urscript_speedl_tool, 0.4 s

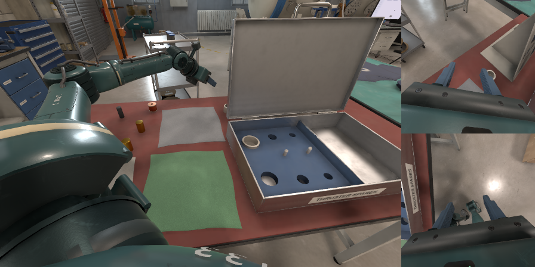R 413 246 -20, 16 98 9, 44 1 -90, 68. L 31 283 692, 53 61 59, 72 5 -69, 58. Base. Head 43 40. Camera 416, 0 64 77, 100 0 0

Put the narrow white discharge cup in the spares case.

speedl(in_tool([0.000, 0.000, 0.000, 0.00, 0.00, 0.00]), a=5) # right
rq_move(98) # right
speedl(in_tool([0.009, 0.057, 0.015, -0.35, -0.44, 0.27]), a=5) # left
rq_move(120) # left
set_base([0.000, 0.000, 0.000])
set_head([0.00, 0.00])
